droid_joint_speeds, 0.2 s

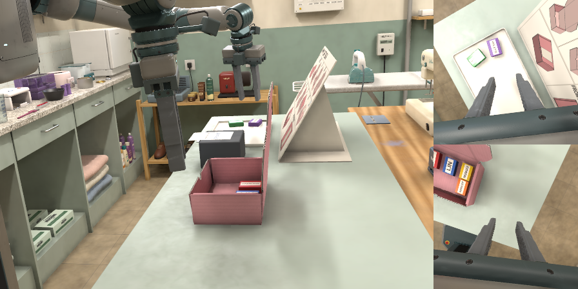R joints 103 61 -115 126 -97 73 -120, 498 -321 184, 7 0 -100, 8 -100 0, 45. L joints 66 53 -70 91 63 -93 98, 651 446 128, 9 20 -98, 89 -45 -1, 46. Torso joints 838. Base. Camera 590 -998 406, -4 96 -29, 100 2 -7

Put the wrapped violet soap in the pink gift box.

[0.01, 0.00, 0.00, 0.00, 0.01, 0.01, -0.01, 0.65, -0.09, 0.03, -0.03, -0.69, -0.08, 0.35, -0.22, 0.64, -0.006, 0.000, 0.000, 0.00]
